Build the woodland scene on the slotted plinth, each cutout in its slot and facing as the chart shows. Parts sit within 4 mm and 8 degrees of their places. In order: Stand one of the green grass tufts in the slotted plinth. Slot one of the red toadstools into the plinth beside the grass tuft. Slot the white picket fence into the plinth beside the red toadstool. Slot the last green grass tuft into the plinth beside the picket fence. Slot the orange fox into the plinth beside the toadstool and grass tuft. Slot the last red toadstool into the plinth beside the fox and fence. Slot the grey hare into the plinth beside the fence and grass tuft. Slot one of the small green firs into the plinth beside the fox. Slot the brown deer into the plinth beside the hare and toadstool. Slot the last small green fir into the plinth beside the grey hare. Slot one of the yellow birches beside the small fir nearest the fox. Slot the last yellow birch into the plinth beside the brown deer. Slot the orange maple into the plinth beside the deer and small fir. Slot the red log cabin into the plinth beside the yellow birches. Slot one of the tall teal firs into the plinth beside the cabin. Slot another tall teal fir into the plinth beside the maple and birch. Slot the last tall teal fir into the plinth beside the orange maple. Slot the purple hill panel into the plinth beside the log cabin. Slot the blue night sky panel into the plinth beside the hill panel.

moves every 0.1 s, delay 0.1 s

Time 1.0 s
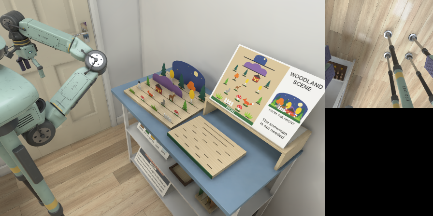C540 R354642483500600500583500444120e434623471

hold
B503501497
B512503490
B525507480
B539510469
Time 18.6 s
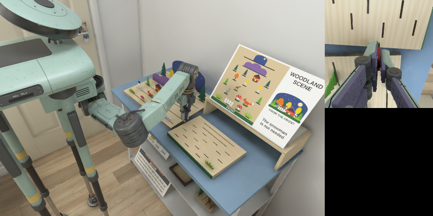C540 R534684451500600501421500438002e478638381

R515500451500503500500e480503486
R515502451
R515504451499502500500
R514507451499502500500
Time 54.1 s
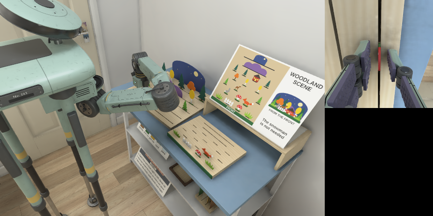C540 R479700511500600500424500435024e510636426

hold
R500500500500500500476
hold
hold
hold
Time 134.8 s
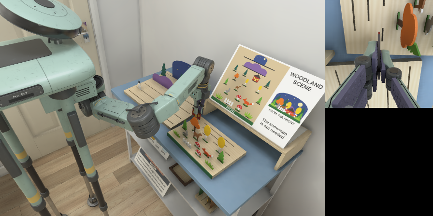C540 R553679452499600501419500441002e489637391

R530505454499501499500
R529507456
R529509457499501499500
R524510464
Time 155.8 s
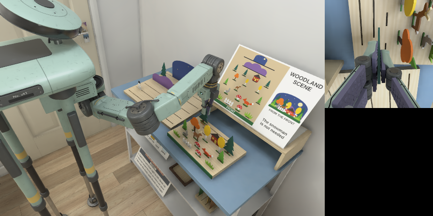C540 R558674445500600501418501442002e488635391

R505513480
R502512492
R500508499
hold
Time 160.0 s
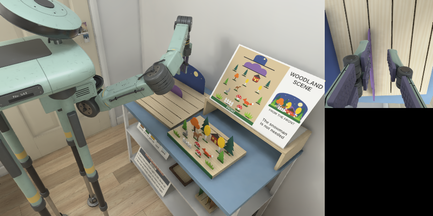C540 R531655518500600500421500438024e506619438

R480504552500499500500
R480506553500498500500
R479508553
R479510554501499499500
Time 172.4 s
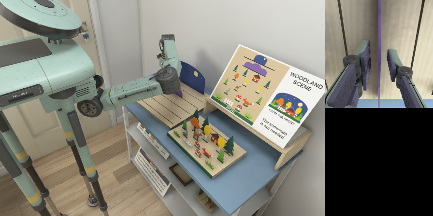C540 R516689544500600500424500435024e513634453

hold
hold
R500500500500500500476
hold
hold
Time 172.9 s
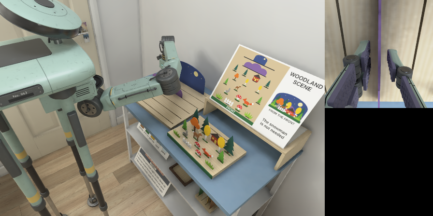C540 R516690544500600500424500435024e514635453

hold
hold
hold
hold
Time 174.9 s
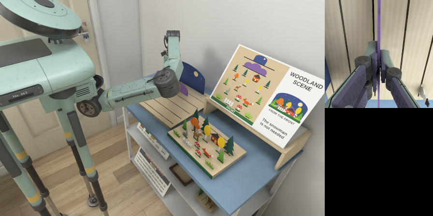C540 R524677526500600501423501436002e511630438

R528494448499502500500
R527495450
R528497450499501500500
R528497448500502500500
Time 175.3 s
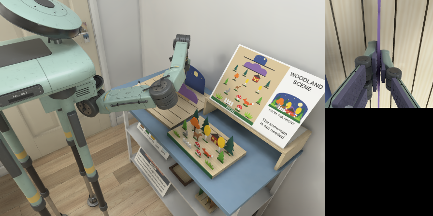C540 R534675507500600501422501437002e508631425

R527498449
R527499449499502500500
R527500450
R528500449499502500500
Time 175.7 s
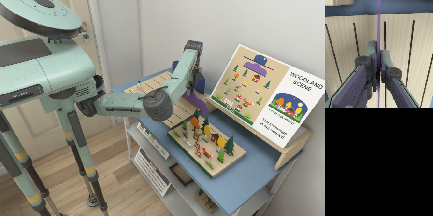C540 R545674486500600501420500439002e502634410

R528501449
R527502449500502500500
R527503450
R528505449e486493485
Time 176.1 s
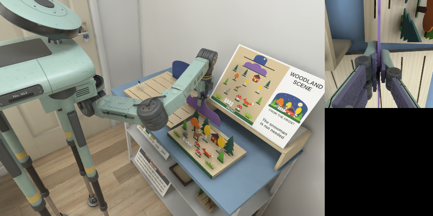C540 R556675464500600501419500441002e497636401

R527507451499501499500e488491489
R526507452499502499500e492498491
R522510459
R517512468
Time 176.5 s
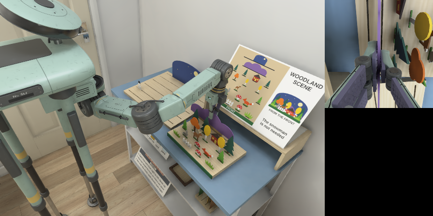C540 R567678443500600501418500443002e493635396

R510513481
R505512492
hold
R500502500
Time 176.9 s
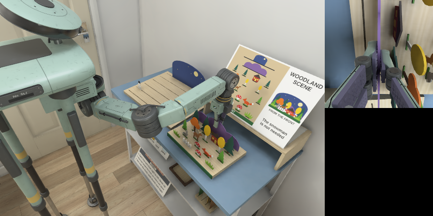C540 R571683436500600500418500443002e493639394

hold
hold
R500502501
R499504501
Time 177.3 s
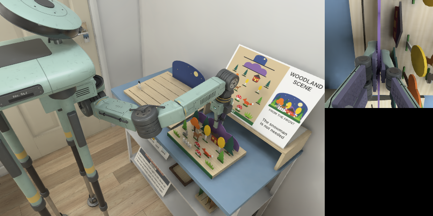C540 R571683436500600500418500443002e492639394

R499505501
R500504500
R500504500
R500505500
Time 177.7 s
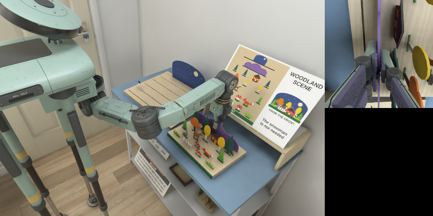C540 R571685436500600500418500443002e492640393

hold
hold
R500501500500500499500
hold
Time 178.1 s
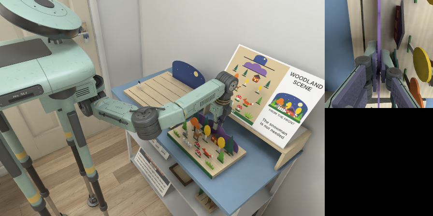C540 R571686436500600501418501443002e492640393

hold
hold
hold
R500504500
R500507500
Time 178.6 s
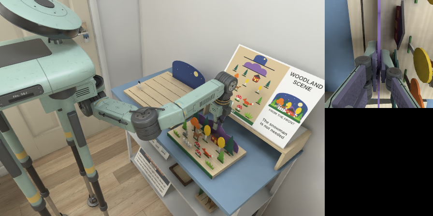C540 R571686436501600501418501443002e492640393

R500507500
R500504500500500500510
R500501500500500500507
hold
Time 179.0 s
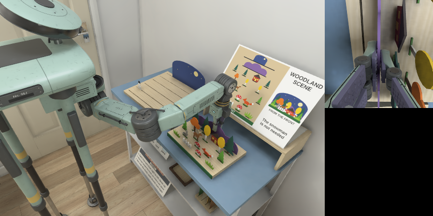C540 R571688436501600500418501443006e492641392

hold
R500498500
R500490500
R500481501
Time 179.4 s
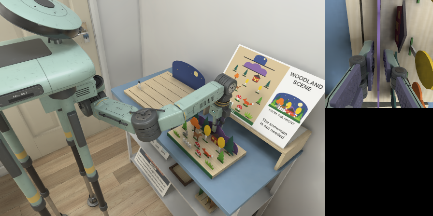C540 R571688436501600500418501443013e492641393

R499472503
R498466507
R496466520
R494469533500500500511
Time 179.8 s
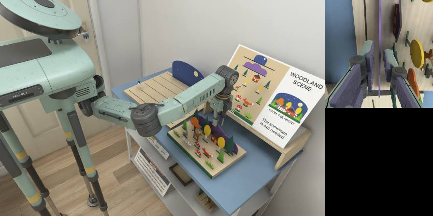C540 R570678438501600501418501443013e492636395

R492473542500499501500
R491474546
R490478549500499500500
R489479551
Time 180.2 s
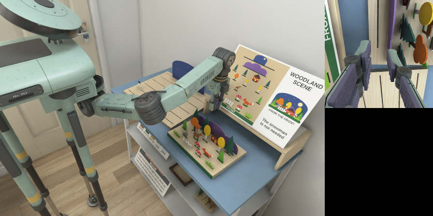C540 R567666453500600501418501442024e496630403

R489482551500498500500
R490485551
R490487552
R490488553500499500500
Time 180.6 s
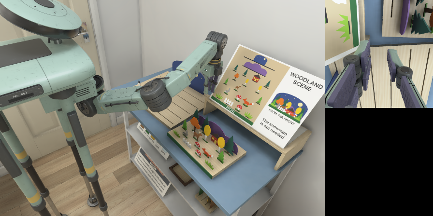C540 R563657478501600500420501440024e502624419

R490490553500498500500
R489492553
R489493553501498500500
R489494555
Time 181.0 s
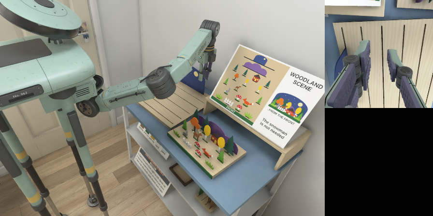C540 R559653500500600500421500439024e506621435

R490496553500498500500
R489498554
R489500553
R489503553501499499500
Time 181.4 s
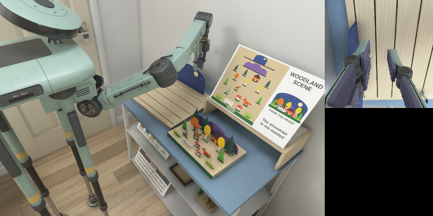C540 R555651523499600500422499437024e508621454

R490507552
R490510550500498499500
R492512542
R494513534
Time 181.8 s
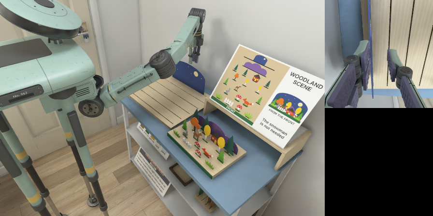C540 R552654541500600500423500436024e507622469

R496513520
R498510510501500500500
R500506503
hold
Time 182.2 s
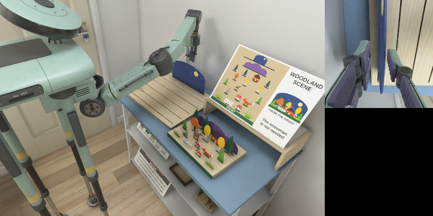C540 R550659551500600500424500435024e506625477

hold
hold
R498506499
R496514498
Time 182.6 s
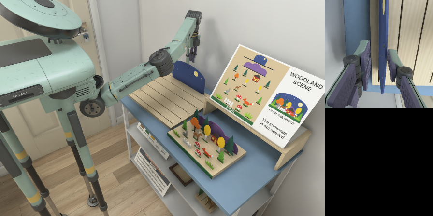C540 R550660552500600500424500435024e507626476

R496523498
R499527499
R501528501
R503526502
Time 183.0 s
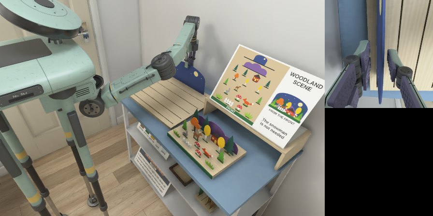C540 R549668551500600500424501435024e509629473

R502519502
R501511501
hold
R501501500
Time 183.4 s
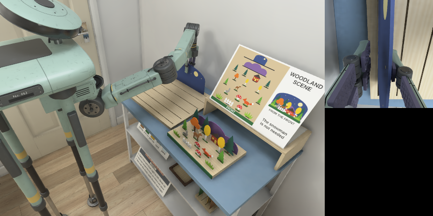C540 R549676552500600500424500435024e511633472

R501500500500500500476
hold
hold
hold
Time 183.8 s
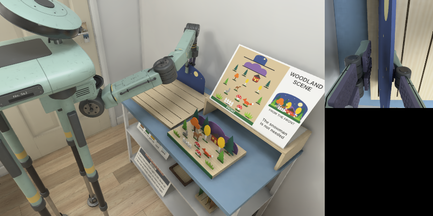C540 R550676552500600500424500435014e511633472

hold
hold
hold
hold
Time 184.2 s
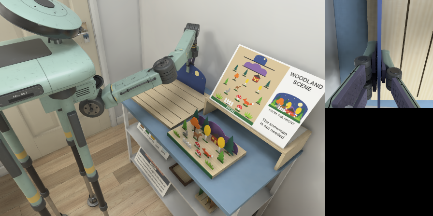C540 R550676552500600500424500435002e511633472

R500498500
R500491500
R500482500
R499476500
R499475500
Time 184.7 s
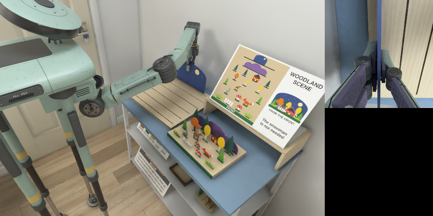C540 R550673552500600500424500435002e510631473

R499485500
hold
hold
hold
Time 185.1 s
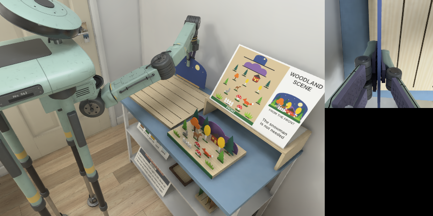C540 R549666552500600500424500435002e508628474

R500490499
R499479497
R496467488
R493462478
